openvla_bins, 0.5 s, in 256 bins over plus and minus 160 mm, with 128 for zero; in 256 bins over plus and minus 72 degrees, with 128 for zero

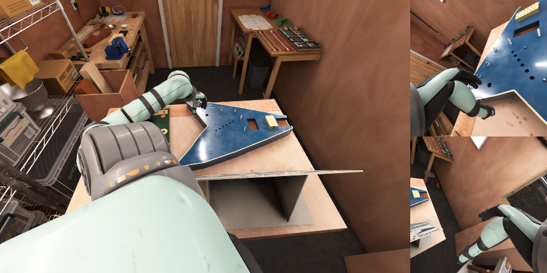R 285 -74 104, 0 66 75, 87 -37 33, 81, tips 13 -10 103, 18 89 104, 3 90 105. L -25 -114 768, 0 66 75, -53 64 -56, 55, tips 13 -5 104, 20 -73 105, 6 -73 105. Base. Head 60 49. Camera 604, 0 -66 -75

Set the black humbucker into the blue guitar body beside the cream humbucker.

128 128 128 128 128 128 255 128 128 128 128 128 128 128 128 128 33 125 132 128 106 103 173 128 128 128 128 128 128 128 128 128 128 128 128 128 128
